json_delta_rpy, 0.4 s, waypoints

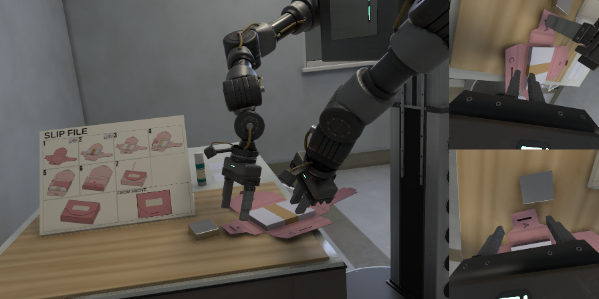R 530 94 66, 28 5 -96, 19 -98 0, 88. L 407 194 90, 12 -57 -81, 3 -81 58, 17. Base. Camera 755 966 432, -23 -94 -23, -96 26 -10

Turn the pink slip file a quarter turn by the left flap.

{"right": {"position": {"x": 12.2, "y": 2.4, "z": -41.8}, "rotation": {"roll": 0.4, "pitch": -0.4, "yaw": 0.0}}, "left": {"position": {"x": 0.8, "y": 3.9, "z": -0.3}, "rotation": {"roll": -2.4, "pitch": 0.2, "yaw": -0.7}}, "base": {"forward": 0.1, "left": 0.0, "turn_left": 0.0}}
